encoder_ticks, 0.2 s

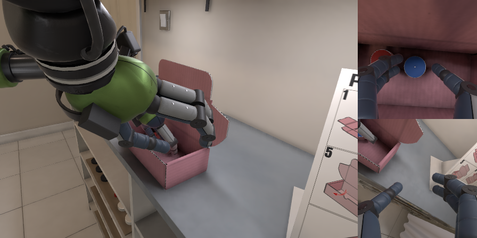R joints 5 -24 137 26 -96 37, 428 -200 173, 75 -5 -66, 44 -71 55, 50, tips 0 -34 145, 12 33 147, -12 33 146. L joints -23 1 92 33 -58 94, 538 -6 27, 45 0 -89, -1 -100 0, 51, tips 0 33 145, 12 -32 147, -12 -37 146. Torso joints 747. Base. Camera 277 -385 313, 56 71 -42, 80 -60 5
2100,1774,3608,2343,957,2473,50,0,-34,145,12,33,147,-12,33,146,1781,2060,3098,2419,1388,3120,51,0,33,145,12,-32,147,-12,-37,146,747,0,0,2048

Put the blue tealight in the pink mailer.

2100,1773,3609,2343,958,2473,50,0,-34,145,12,33,147,-12,33,146,1776,2040,3184,2396,1335,3165,52,0,33,145,12,-32,147,-12,-36,146,747,0,0,2048
